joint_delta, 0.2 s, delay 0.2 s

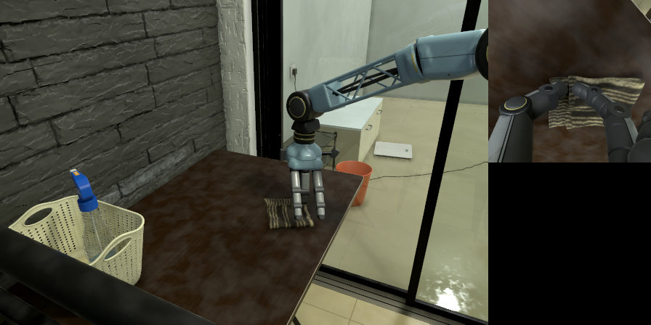R joints 22 84 11 32 -7 64 -139, 948 -280 751, 2 7 -100, -53 85 5, 5, tips 0 -15 176, 30 125 157, 0 13 178, -30 125 157. Torso joints 547. Camera 632 565 1299, 46 -78 -43, -87 -49 -5

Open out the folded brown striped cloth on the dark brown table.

R500503500497500500500507t500500500i500500501m500508500r500500500
